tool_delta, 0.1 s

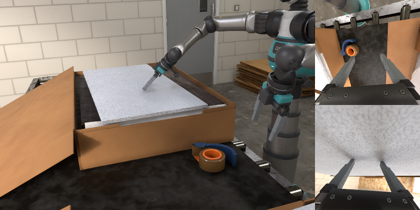R -76 426 1411, -67 73 14, -20 0 -98, 80. L 303 364 735, -8 95 29, 27 30 -92, 80. Camera 647, -1 36 93, 100 4 0

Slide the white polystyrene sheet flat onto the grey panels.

R502500502501501500501 L500500500
